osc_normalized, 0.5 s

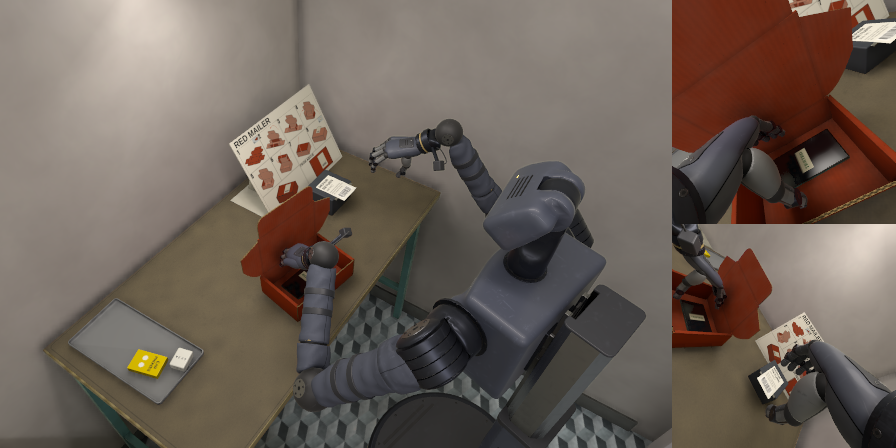R 580 -199 1072, 31 5 -95, 67 69 26, 63, tips 15 8 125, 21 86 125, 4 86 125, -12 86 122, -27 88 109. L 561 128 898, 5 -14 -99, -99 -10 -3, 95, tips 15 6 124, 21 -100 126, 4 -106 125, -13 -107 122, -28 -101 104. Base. Camera -137 668 2019, 50 -47 -73, -67 -75 2

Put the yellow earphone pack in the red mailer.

[0.000, 0.000, 0.000, 0.000, 0.000, 0.000, -0.30, 0.000, 0.000, 0.000, 0.000, 0.000, 0.000, 0.000, 0.000, 0.000, 0.000, 0.000, 0.000, 0.000, 0.000, 0.000, -0.159, 0.491, 0.225, 0.015, 0.009, 0.092, -1.00, 0.000, 0.000, 0.000, 0.000, 0.000, 0.000, 0.002, -0.003, 0.003, -0.003, 0.019, 0.000, 0.000, 0.000, 0.000, 0.000, 0.000, 0.000]
